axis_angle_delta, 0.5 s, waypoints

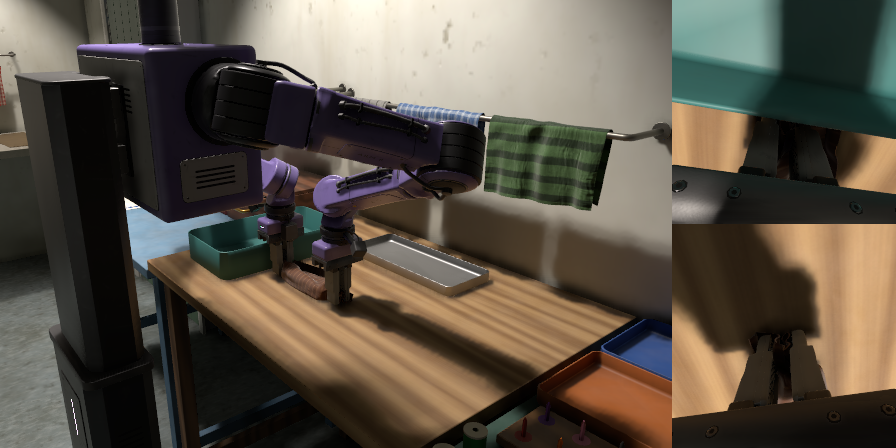R 340 -84 16, 0 -1 -100, -100 1 0, 17. L 333 116 18, 0 0 -100, 100 -1 0, 16. Base. Camera -330 -939 536, 58 75 -32, 79 -62 -1

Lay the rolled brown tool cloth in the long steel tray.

right position: 0.0 0.0 0.0; gripper: 1.3
left position: 0.0 0.0 0.0; rotation: 0.93 0.35 -0.08 0.1; gripper: 1.3
base: 0.0 0.0 0.0
